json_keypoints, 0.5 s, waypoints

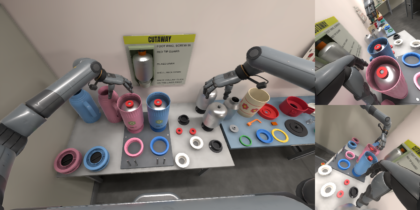R 543 -311 378, 0 0 -100, 20 98 0, 72, tips 17 2 126, 27 88 125, 6 92 124, -17 92 121. L 629 170 330, 0 -1 -100, -40 92 0, 96, tips 17 13 122, 29 -106 123, 6 -107 124, -18 -107 121. Base. Camera 125 -4 869, 61 -3 -79, -5 -100 0
{"right": {"points": [542.9, -310.9, 498.4, 533.9, -355.8, 378.4, 552.5, -266.0, 378.4], "thumb": [17.1, 2.0, 125.8], "index": [27.3, 88.0, 124.9], "middle": [5.6, 92.3, 124.4], "ring": [-16.6, 91.6, 121.3]}, "left": {"points": [629.6, 171.0, 450.2, 606.1, 223.6, 330.0, 652.3, 117.2, 330.4], "thumb": [16.8, 13.0, 121.8], "index": [29.1, -106.1, 123.5], "middle": [5.6, -107.1, 124.3], "ring": [-18.0, -106.7, 120.9]}, "base": [0.0, 0.0, 0.000]}

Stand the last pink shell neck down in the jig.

{"right": {"points": [543.2, -311.0, 498.6, 536.6, -341.3, 378.6, 549.7, -281.1, 378.5], "thumb": [17.0, 15.5, 123.8], "index": [25.9, 71.9, 124.8], "middle": [5.6, 71.5, 124.5], "ring": [-14.9, 72.0, 121.2]}, "left": {"points": [688.3, 258.6, 442.0, 650.8, 302.2, 321.9, 725.9, 214.5, 322.1], "thumb": [16.9, 12.8, 121.8], "index": [29.3, -106.5, 123.1], "middle": [5.6, -106.5, 124.6], "ring": [-18.0, -106.9, 120.8]}}
